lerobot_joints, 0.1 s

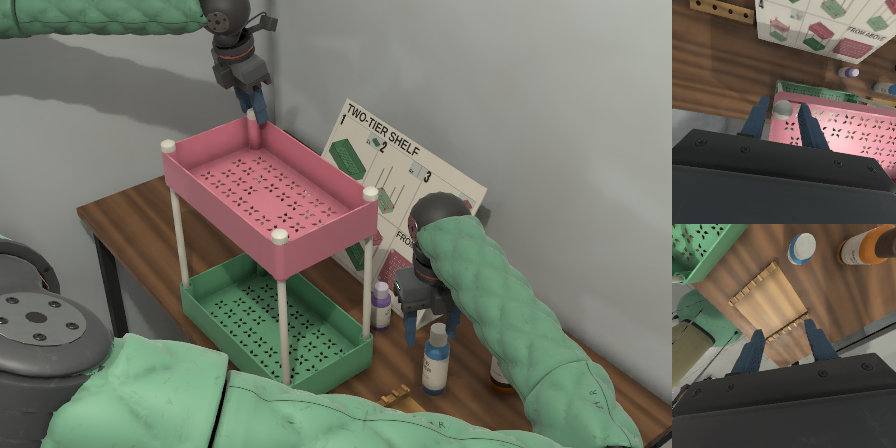R joints 67 40 -83 109 70 -88 3, 699 -109 947, 0 0 -100, 91 -42 0, 55. L joints 70 67 -71 116 74 -84 44, 727 386 1105, 22 -1 -98, -5 -100 0, 40. Torso joints 809. Base. Camera -27 -769 1879, 51 62 -60, 78 -63 0
{"right_j1.pos": 66.6, "right_j2.pos": 40.1, "right_j3.pos": -82.9, "right_j4.pos": 109.5, "right_j5.pos": 69.8, "right_j6.pos": -88.0, "right_j7.pos": 3.4, "right_grip.pos": 50, "left_j1.pos": 70.2, "left_j2.pos": 67.0, "left_j3.pos": -71.2, "left_j4.pos": 115.5, "left_j5.pos": 74.0, "left_j6.pos": -84.3, "left_j7.pos": 44.1, "left_grip.pos": 37, "t1.pos": 809.4, "forward.pos": 0.0, "left.pos": 0.0, "turn_left.pos": 0.0}

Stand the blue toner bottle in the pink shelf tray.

{"right_j1.pos": 66.6, "right_j2.pos": 39.7, "right_j3.pos": -82.7, "right_j4.pos": 108.9, "right_j5.pos": 69.8, "right_j6.pos": -88.1, "right_j7.pos": 3.9, "right_grip.pos": 50, "left_j1.pos": 70.5, "left_j2.pos": 67.0, "left_j3.pos": -70.9, "left_j4.pos": 115.7, "left_j5.pos": 74.4, "left_j6.pos": -84.7, "left_j7.pos": 44.1, "left_grip.pos": 37, "t1.pos": 809.6, "forward.pos": 0.0, "left.pos": 0.0, "turn_left.pos": 0.0}
